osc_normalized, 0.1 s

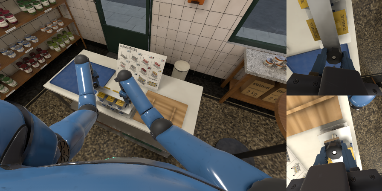R 496 188 1048, 0 0 -100, -93 36 0, 36. L 564 459 1047, 0 0 -100, -78 63 0, 36. Base. Camera 99 14 1744, 54 10 -84, 19 -98 0

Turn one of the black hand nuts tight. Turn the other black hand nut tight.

[0.000, 0.000, 0.000, -0.001, -0.005, -0.037, 0.00, 0.000, 0.000, -0.002, 0.000, -0.001, -0.032, 0.00, 0.000, 0.000, 0.000]
